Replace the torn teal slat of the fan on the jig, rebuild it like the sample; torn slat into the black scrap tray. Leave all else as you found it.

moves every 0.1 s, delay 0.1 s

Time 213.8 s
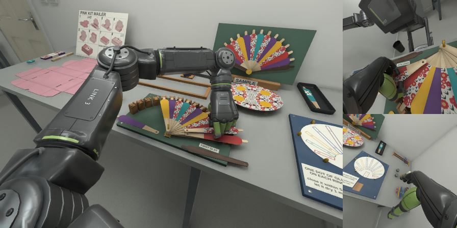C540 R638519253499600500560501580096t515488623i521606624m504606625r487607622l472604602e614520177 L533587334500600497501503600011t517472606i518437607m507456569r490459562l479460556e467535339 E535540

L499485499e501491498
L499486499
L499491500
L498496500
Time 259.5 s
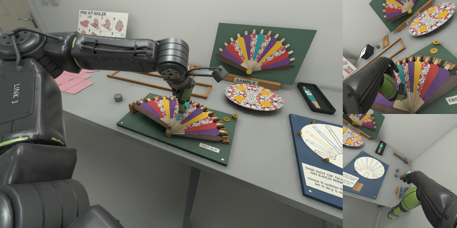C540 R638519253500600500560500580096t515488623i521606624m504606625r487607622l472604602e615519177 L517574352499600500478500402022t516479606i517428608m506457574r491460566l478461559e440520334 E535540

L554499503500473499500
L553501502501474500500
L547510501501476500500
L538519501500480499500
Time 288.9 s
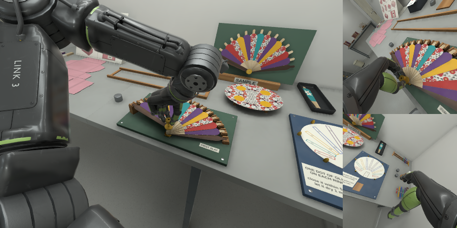C540 R638519253499600500560500580096t515488623i521606624m504606625r487607622l472604602e615519178 L498574334500600500566500425012t516467624i524439625m506441625r490458556l478458551e442506326 E535540

L498504501
hold
L499501500
L498501499
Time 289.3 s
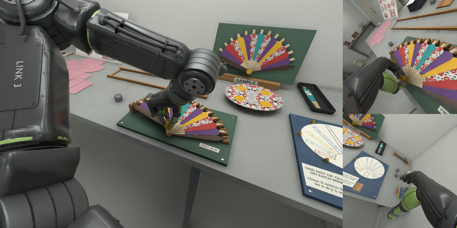C540 R638519253499600500560500580096t515488623i521606624m504606625r487607622l472604602e615520177 L497575334500600499566500425012t516467624i524439625m506441625r490458556l478458551e443507327 E535540

L499501499
L500501500
hold
hold
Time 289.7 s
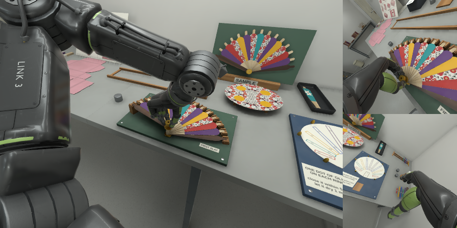C540 R638519253499600500560500580096t515488623i521606624m504606625r487607622l472604602e615519178 L497576334500600500566500424012t516467624i524439625m506441625r490458556l478458551e443507327 E535540

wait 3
L499500500
hold
hold
L499500500500522500500
L499500500500545500500e461514498
L497500500500553499500t500486496
L497500500500553499500
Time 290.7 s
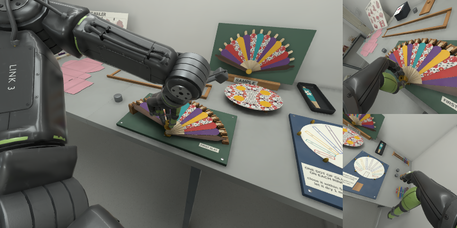C540 R638519253499600500560500580096t515488623i521606624m504606625r487607622l472604602e614520178 L497576334499600500528500404011t517467624i524439625m506441625r490458556l478458551e429513327 E535540

L498501500500553500500e444541489
L499500501500551500500
L500500501500549500500
L500501501500548500500
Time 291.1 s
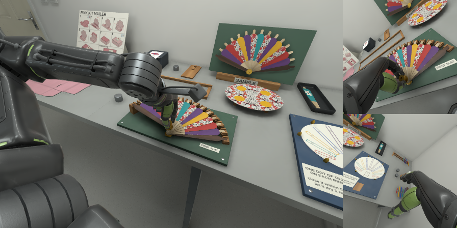C540 R638519253499600500560500580096t515488623i521606624m504606625r487607622l472604602e615520178 L497576335500600500452500412011t516467624i524440625m506441625r490458556l478458551e407532322 E535540

L499501500500547500500t499486496m500505498
L499500500500546500500
L500500501500547500500
L501501501500547500500
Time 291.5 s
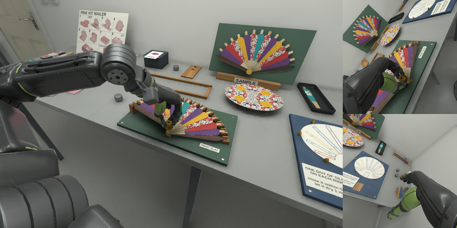C540 R638519253500600500560500580096t515488623i521606624m504606625r487607622l472604602e615520178 L497576335500600500410500456011t516467625i524440625m506441625r490458556l478458551e401542318 E535540

L500501501500547500500
L500501500500549500500
L500501500500551500500
L500501500500553500500
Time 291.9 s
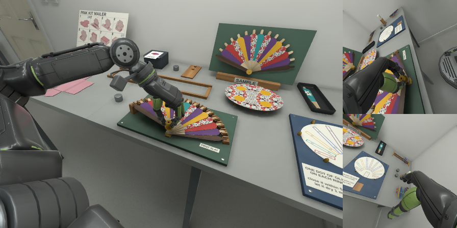C540 R638519253500600500560500580096t515488623i521606624m504606625r487607622l472604602e615520178 L497576335500600500406500535011t516467625i524440625m506441625r490458556l478458551e408538324 E535540

L500501500500554501500
L501501500501554501500
L501501499500555501500e545487521
L500501499500555501500t499486495i498508498
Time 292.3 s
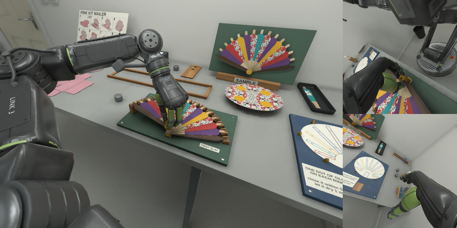C540 R638519253500600500560500580096t515488623i521606624m504606625r487607622l472604602e615519177 L498576335501600501459500591011t516467625i524440625m506441625r490458556l478458551e425533333 E535540

L500501499500555501500e545486513
L499501499501554501500
L499500499501554501500e536492507
L499500499501555501500e533482501
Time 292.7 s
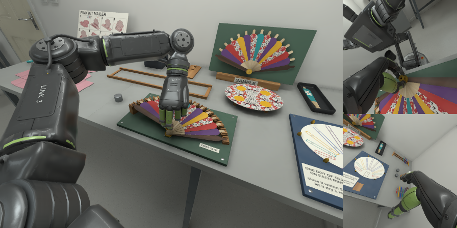C540 R638519253499600500560500580096t515488623i521606624m504606625r487607622l472604602e615520177 L498576335502600500538499592011t515467624i524439625m506441625r490458556l478458551e442529337 E535540

L499500499501552501500t499489497i499507498m500505498e529469494
L499500500501537502500t500496499i499503499m500502499e519474493
L499500500501520502500t500501500i500499500m500499500
L499500500501509501500t500503500i500497500m500497500
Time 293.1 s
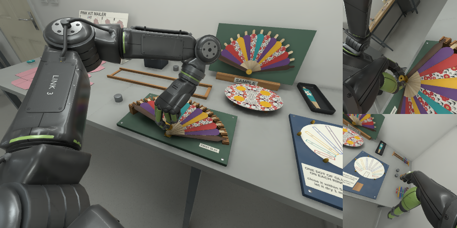C540 R638519253499600500560500580096t515488623i521606624m504606625r487607622l472604602e614520178 L498576335500600499586500552013t515467624i524439626m506441625r490458556l478458551e450520335 E535540

L498500500501500500500t500505500i500495500m500495500e501497498
L498500500501479500500t499506500i500494500m500492500r500502503l500500502e494498498
L497499500501458500500r500502506l501502505
L497499500500448500500t500502500i500498500m500497500r500502506l501503505e476504498
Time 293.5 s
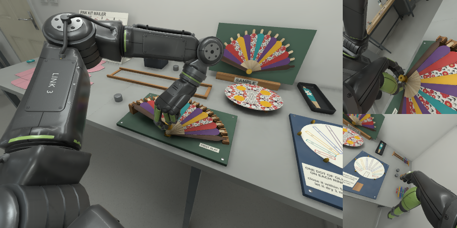C540 R638519253499600500560501580096t515488623i521606624m504606625r487607622l472604602e614519177 L498577334500600500575500566024t515473625i524433626m506434625r490459558l478458552e446520335 E535540

L498499500500445500500r500500503l501502505
L499499500500445500500r500500502l500500503
L499499499500445500500r500500502l500500502e456521494
L499499499500445499500l500500502
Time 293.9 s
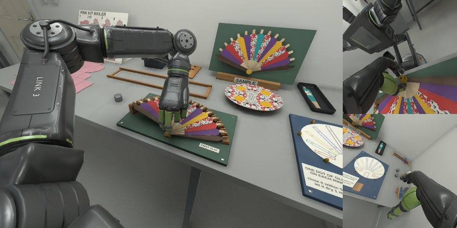C540 R638519253499600500560500580096t515488623i521606624m504606625r487607622l472604602e615520177 L498577335500600500502500600027t515474624i524432626m506433625r490460563l478460558e431525333 E535540

L499499500500445500500r500500502e453524486
L499498500500445500500r500500502l501500501
L499499499500445500500
L500499499501447500500
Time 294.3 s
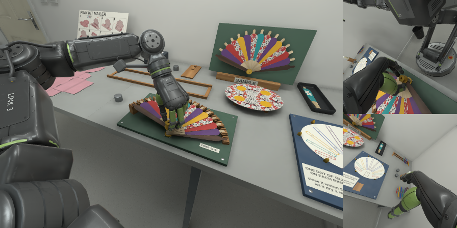C540 R638519253499600500560500580096t515488623i521606624m504606625r487607622l472604602e615520177 L498577335500600500427499568027t515474624i524432626m506433625r490460565l478461559e412535326 E535540

L500499499500449500500
L500499499500451499500
L500499500500453499500
L500499500500454500500
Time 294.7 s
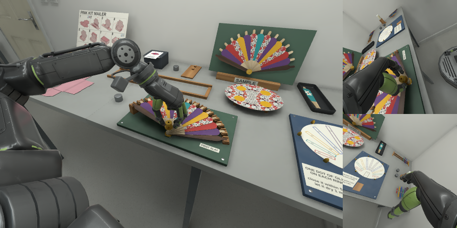C540 R638519253499600500560500580096t515488623i521606624m504606625r487607622l472604602e615520177 L498577335500600501400500508027t515474624i524432626m506433625r490460566l479461559e403541320 E535540

L500499500500453500500e499494498
L500499501500453500500
L499499501500453500500
L499499501500452500500
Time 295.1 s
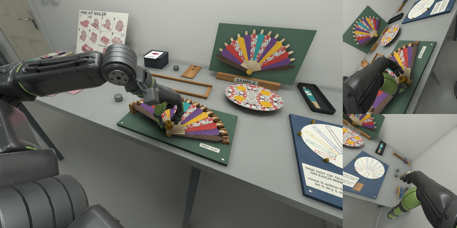C540 R638519253500600500560500580096t515488623i521606624m504606625r487607622l472604602e615520178 L498576335499600500418500442027t515474624i524432626m506433625r490460566l479461559e402539319 E535540

L500499500500451500500
L500499500500450500500e545455516
L500499500500448500500
L500499500500446500500e556460510
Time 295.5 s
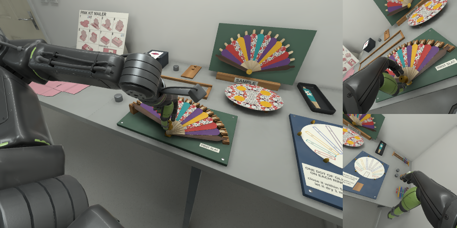C540 R638519253500600500560500580096t515488623i521606624m504606625r487607622l472604602e615520177 L497576335500600500478500402027t515474624i524432626m506433625r490460566l479461559e417524325 E535540

L500500499499445500500
L500500499499445500500e551478504
L499500499500445500500e545481500
L499500499500445501500e538481496
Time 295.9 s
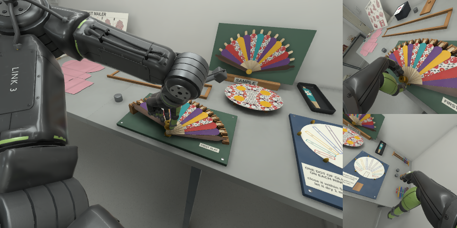C540 R638519253499600500560500580096t515488623i521606624m504606625r487607622l472604602e615520178 L497576335500600500556499417027t515474624i524432626m506433625r490460566l479461559e439510328 E535540

L499499500500453500500t500495500i500506500m500504500
L499499500500472500500
L499500500500488500500t500495500i500506500m500504500
Lt500495500i500506500m500505500
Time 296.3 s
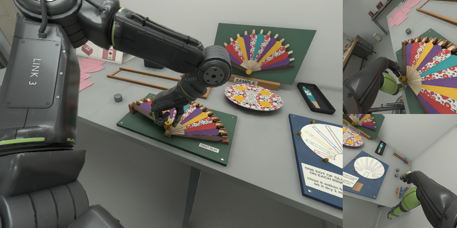C540 R638519253499600500560500580096t515488623i521606624m504606625r487607622l472604602e614520177 L497576334500600500595500469020t515471625i524436626m506435625r490460566l479461559e451506327 E535540

L498499500500499500500t500495500i500506500
Lt500500499i500507500m500505500
Lt500496499i499503499m500501500
Lt501490497i498504498m500502498r500500499l500500499
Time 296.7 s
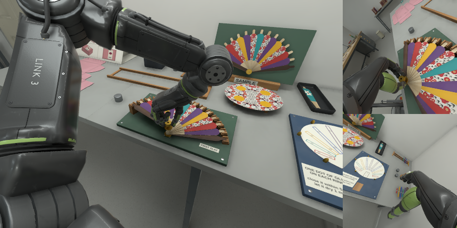C540 R638519253499600500560500580096t515488623i521606624m504606625r487607622l472604602e615520177 L497576335499600500596501472014t515470625i525442627m506440626r490460566l479461559e451506327 E535540

Lt502483495i498505497m500504497r500500497l500500497
L499500499500511499500t502483495i499507497m500505497l501500497
L499500500500532499500i499508497m500506497r500500497e486499497
L499499500500549500500t501486496i498509497m500506498r500500497l501499498
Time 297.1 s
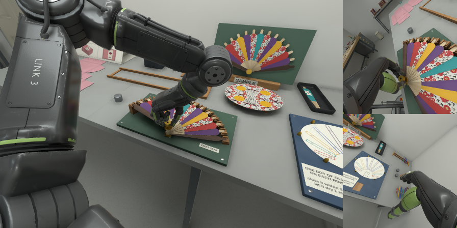C540 R638519253499600500560501580096t515488623i521606624m504606625r487607622l472604602e614520177 L497576335500600500592500460012t516467624i524441626m506439625r490460563l479461557e448506327 E535540

L499499500500555500500l500500498
L498499501500555500500r500500497l500500498e456514498
L498500501500555500500r500499497l500500498
L499500500500554500500
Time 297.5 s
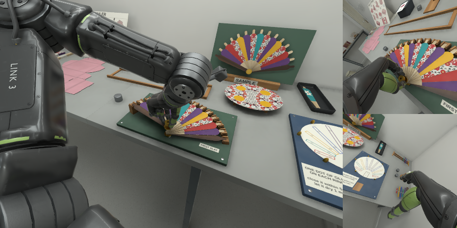C540 R638519253499600500560500580096t515488623i521606624m504606625r487607622l472604602e615520178 L497576335500600500533500406012t515467624i524441626m506439625r490460560l479460555e430512326 E535540

L499500500500553500500r500499498l500499498e443539490
L499500500500552500500
L500500500500550500500r500499498l500499498
L500500501500549500500
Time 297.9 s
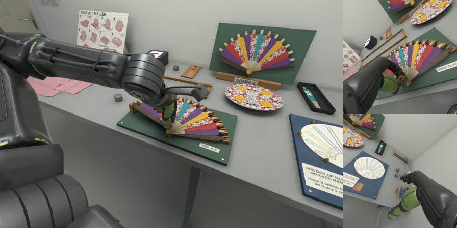C540 R638519253499600500560500580096t515488623i521606624m504606625r487607622l472604602e615519178 L498576335500600500456500410012t515467624i524441626m506440625r490459558l478459552e408530322 E535540

L501500501500548500500
L501500500500547500500r500499499l500499499
L500500500500546500500
L500500500500546500500
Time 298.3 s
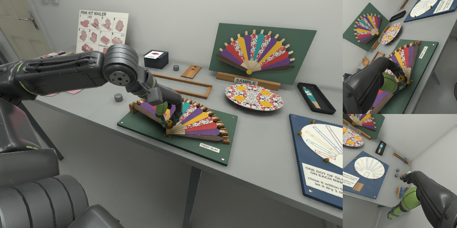C540 R638519253500600500560500580096t515488623i521606624m504606625r487607622l472604602e615519178 L498576335499600500408499461012t515467624i524441626m506440625r490458556l478458551e401541319 E535540

L500500500500547500500
L500500500500548500500e515497514
L500500500500550500500
L500500499500553500500
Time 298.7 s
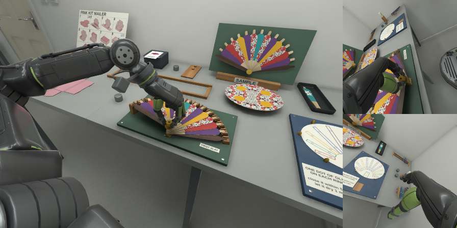C540 R638519253500600500560500580096t515488623i521606624m504606625r487607622l472604602e615520178 L498577335499600500405499530012t515467624i524441626m506440625r490458556l478458551e408540324 E535540

L500500499500555500500e536485523
L500500499500556500500
L500500500500556500500e544487521
L499500499500556500500e545486517
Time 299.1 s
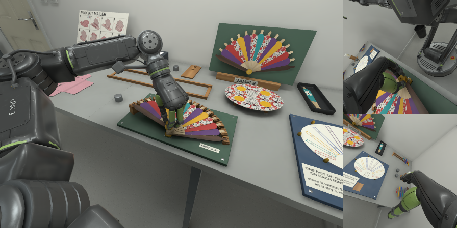C540 R638519253500600500560500580096t515488623i521606624m504606625r487607622l472604602e615520177 L498577334500600500458500591012t515467624i524441626m506440625r490458556l478458551e425535333 E535540

L499500499501556500500
L499500499501556500500e540490510
L499500500501555501500
L498500500501555501500e533477500
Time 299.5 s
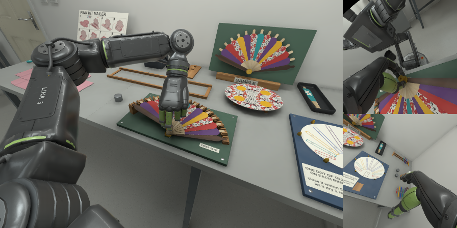C540 R638519253499600500560500580096t515488623i521606624m504606625r487607622l472604602e615520177 L498577334501600500539500592012t515467624i524441626m506440625r490458556l478458551e442530338 E535540

L498500499501553501500t500489497i499506498m500504498e527464492
L498499500501536501500t500496499i500502499m500501499e516472492
L498499500501518501500t500501500i500499500m500499500
L498500500501507500500t500503500i500497500m500497500
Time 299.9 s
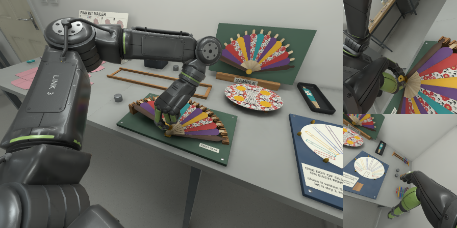C540 R638519253499600500560500580096t515488623i521606624m504606625r487607622l472604602e614520178 L497577334500600499585500553012t515467624i524441626m506439625r490458556l478458551e449521336 E535540

L498500500500498500500t500505500i500495500m500495500e499497498
L499499500500477500500t500506500i500492500m500493501r500500503l501502504e493498498
L499498500501456499500m500496501r500501503l500501503
L499499500501447499500t500502500i499497500m500498500r500502507l501502506e475505498
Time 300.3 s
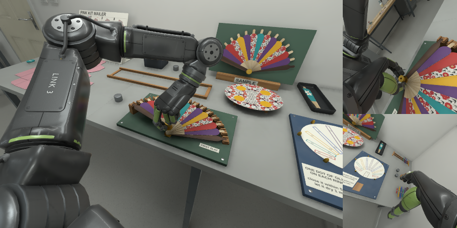C540 R638519253499600500560501580096t515488623i521606624m504606625r487607622l472604602e614520177 L497577334500600500574500567025t515473625i524434626m506433625r490458557l478459552e446520335 E535540

L498500500500445500500r500500504
L499499500500445500500r500501503l500500503
L499499500500445499500r500500502l500500502e457521494
L499499500500445499500l500500502
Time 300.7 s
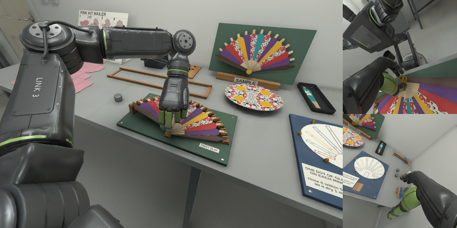C540 R638519253499600500560501580096t515488623i521606624m504606625r487607622l472604602e615520177 L498577334500600501500499600027t515474625i523432626m506432625r490459562l478460557e431526333 E535540

L499499500500445500500r500500502e453523485
L499499499500445500500r500500502
L499499499500445500500
L500498499500447499500r500500502l501501501
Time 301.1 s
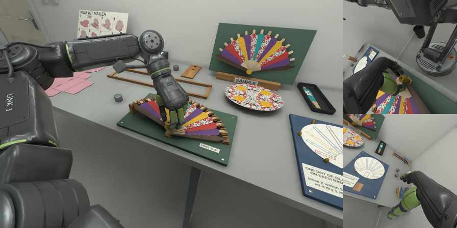C540 R638519253499600500560501580096t515488623i521606624m504606625r487607622l472604602e615520177 L498577335499600501426499567027t515474625i523432626m506432625r490459565l478460559e412535326 E535540

L500499499500449499500
L500499500500451500500
L500499500500453500500
L500499500500454500500
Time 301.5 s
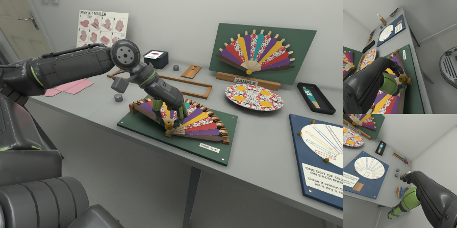C540 R638519253500600500560500580096t515488623i521606624m504606625r487607622l472604602e615520177 L498577335499600501400499506027t515474625i523432626m506432625r490459566l479461560e403541320 E535540

L500499500500453500500e499495499
L499499501500453500500
L499499501500453500500
L500499501500452499500
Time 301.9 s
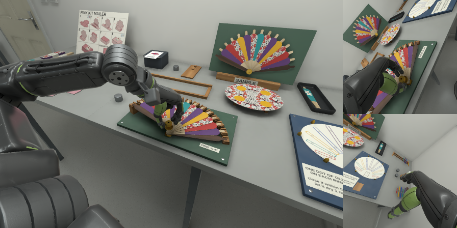C540 R638519253500600500560500580096t515488623i521606624m504606625r487607622l472604602e615520178 L498577335499600500419499441027t515474625i523432626m506432625r490459566l479461560e403539319 E535540

L500499500500451499500e536459515
L500499500500450500500
L500499500500448501500e554455514
L500500500499446500500
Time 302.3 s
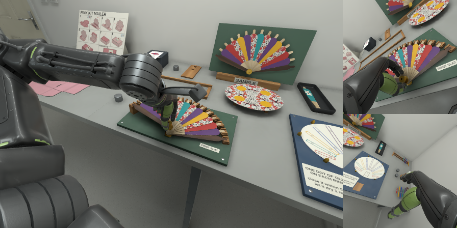C540 R638519253500600500560500580096t515488623i521606624m504606625r487607622l472604602e615520178 L497576335500600500489500401027t515474625i523432626m506432625r490459566l479461560e423519327 E535540

L500500499500445500500e556469507
L500500499500445500500
L499500499499445500500e545481499
L499500499499444500500e537481495
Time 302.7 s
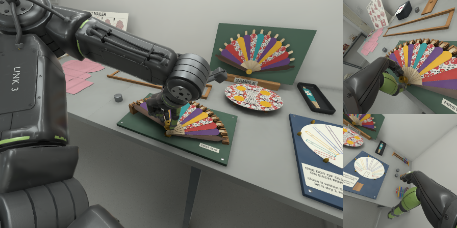C540 R638519253500600500560500580096t515488623i521606624m504606625r487607622l472604602e615520178 L497576335500600500558500418027t515474625i523432626m506432625r490459566l479461560e440510329 E535540

L499498499500455500500t500494500i500506500m500504500
L499499500501474500500e513493496
L498500500500489500500i500506500m500504500
L499499500t499495500i500506500m500505500
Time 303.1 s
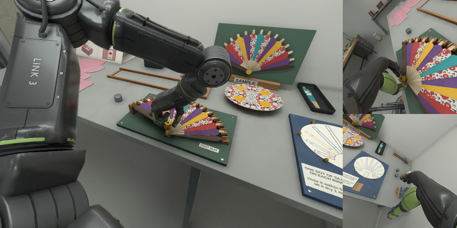C540 R638519253499600500560501580096t515488623i521606624m504606625r487607622l472604602e614520177 L497576335500600500596500471018t515470625i523437626m506436625r490459566l479461560e451504326 E535540

Lt499495500i500506500
Lt500500499i500502499m500505500
Lt500496499i500503499m500501500
Lt501490497i499505498m500503499r500500498l500499498
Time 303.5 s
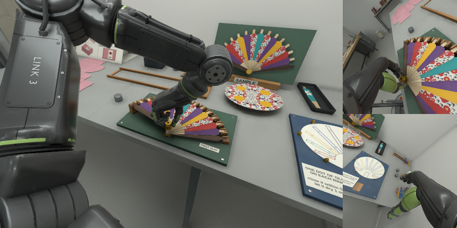C540 R638519253499600500560500580096t515488623i521606624m504606625r487607622l472604602e615519178 L497576335500600500596500472015t515470625i524440626m506439626r490459566l479461560e452504326 E535540

Lt501484496i499507498m500504498r500500497l500500497
L499500500500512500500t501488497i499506498m500504498l501500497
L498500500500534500500i499507498r500500497l501500497
L498500500500550499500r500500497e473501497
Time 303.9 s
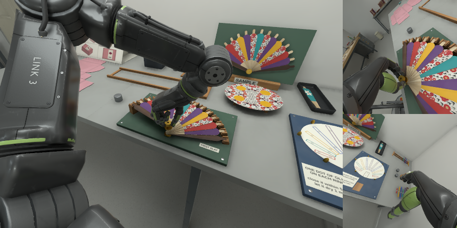C540 R638519253499600500560500580096t515488623i521606624m504606625r487607622l472604602e614519177 L497576335500600500594500465012t515467625i524441626m506439625r490459564l479461557e451504326 E535540

L498500500500555499500t501488497m500505498l500500498
L499499501500555500500t501487496i498508498r499500497l500500498
L499499501500554500500t501485495i498508497m500506497l500500498e449523496
L499500501500554500500t501484495r500500497l500499498e443538497
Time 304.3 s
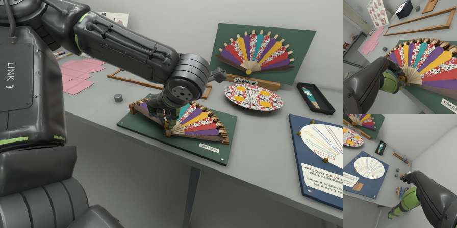C540 R638519253499600500560500580096t515488623i521606624m504606625r487607622l472604602e615520178 L497577335500600499531500405012t515467625i524441626m506439625r490460560l479461554e430511325 E535540

L499500500500554500500i498509497r500499497l500499498
L499500500500552500500t501485495
L499500500501550500500l500499499
L500500501500548500500
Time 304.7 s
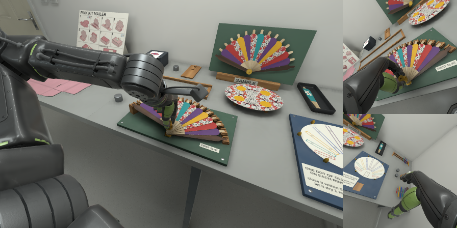C540 R638519253499600500560500580096t515488623i521606624m504606625r487607622l472604602e615520177 L498577335500600499463499407012t515467625i524441626m506439625r490459557l479460552e412527323 E535540

L500500501500547500500r500499499l500499499
L501500500500546500500
L501500500500546500500
L501500500499546500500
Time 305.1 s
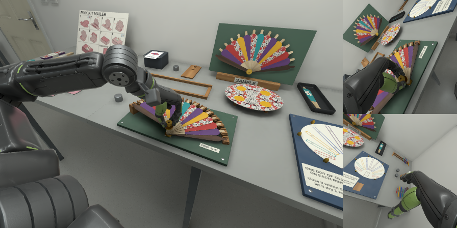C540 R638519253500600500560500580096t515488623i521606624m504606625r487607622l472604602e615520178 L498577335499600501411500454012t515467624i524441626m506439625r490458556l478459551e402541319 E535540

L500500500500547500500
L500500500500550500500
L500500500500553500500
L500500500500555500500
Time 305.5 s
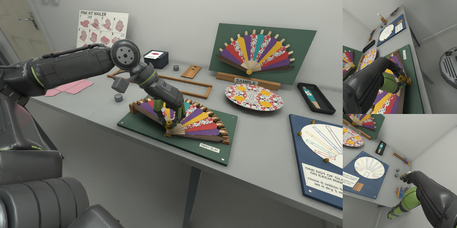C540 R638519253500600500560500580096t515488623i521606624m504606625r487607622l472604602e615520177 L498577335499600500406499533012t515467624i524441626m506439625r490458556l478459551e408538324 E535540

L500500499500556500500
L500500499500556500500
L499500499500556500500e543489520
L499500499500556500500
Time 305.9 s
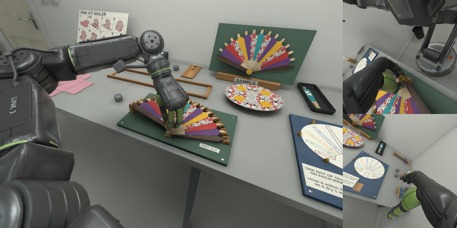C540 R638519253500600500560500580096t515488623i521606624m504606625r487607622l472604602e615520177 L498577335500600500452500588012t515467624i524441626m506439625r490458556l478459551e421535331 E535540

L499500499501556500500e544487513
L499500499501556501500
L499500499501555501500e537489506
L499500500501555501500e531477499
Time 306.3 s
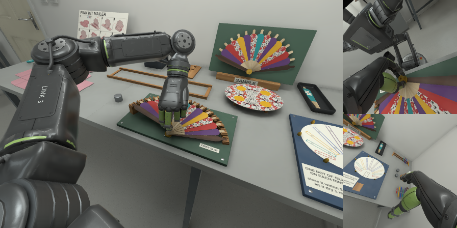C540 R638519253500600500560500580096t515488623i521606624m504606625r487607622l472604602e615520177 L497577334501600500543500590012t515467624i524441626m506439625r490458556l478459551e442529337 E535540

L498499500501550501500t501490497i499506498m500504498r500499500e525469493
L498499500501533501500t500498500i500501500m500501500r500499500e515477493
L498500500501516500500t500502500i500498500m500498500r500501500
Lt500503500i500496500m500496500r500501500
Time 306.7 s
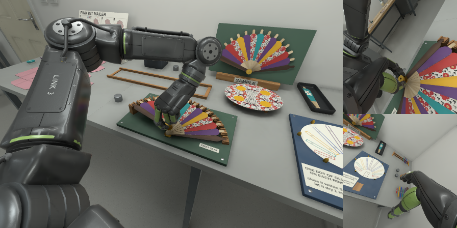C540 R638519253499600500560501580096t515488623i521606624m504606625r487607622l472604602e614520178 L497577334500600500586500550014t516468625i524440626m506439625r490457556l478459551e449520335 E535540

L498500500500494500500t500506500i500491500m500493500r500501501l500500501
L499499500500473500500t500506499i499492499m500493500r500502503l500500503e493499499
L499499500501454500500t500504499i499495499m500497500r500501506l500501503
L499499500501446500500t500501499r500501504l501502505e475504497
